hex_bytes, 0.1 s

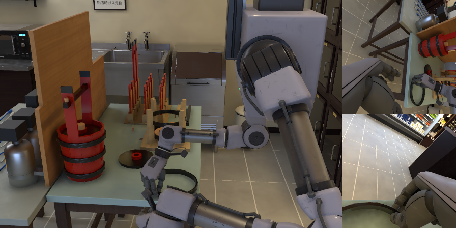R -55 786 1188, 3 100 3, -63 4 -77, 2, tips 15 36 124, 21 53 125, 5 52 125, -11 40 66, -27 37 59. L -24 582 822, 38 8 92, 70 -67 -23, 96, tips 15 12 123, 26 -105 124, 5 -106 125, -16 -106 122, -40 -102 103. Base. Camera 795, 0 37 93, 100 0 0

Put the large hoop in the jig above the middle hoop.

800800800800800800FFF8038337DB7F37E27EB8007E47F3800800800800800800800800800800800800000800800800800800800800800800800800800800800800800800800
